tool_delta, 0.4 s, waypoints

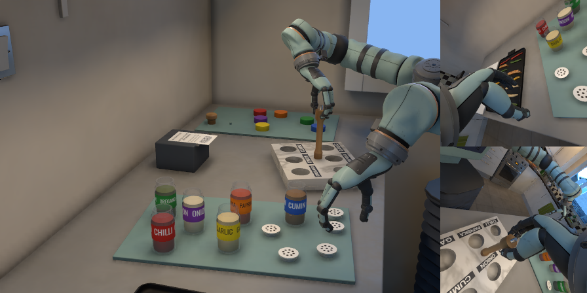R 250 370 1250, 0 100 0, 38 0 -93, 28, tips 13 19 105, 20 59 106, 6 59 105. L 197 393 728, 0 100 0, 93 0 36, 55, tips 12 -5 104, 20 -73 106, 5 -73 105. Base. Camera 530, 0 35 94, 100 1 0

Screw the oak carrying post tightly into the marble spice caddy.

R498499500500499546479t500507499i499493499m500496500 L500500500500500500499t500500501i500501500m500500500 B500500500
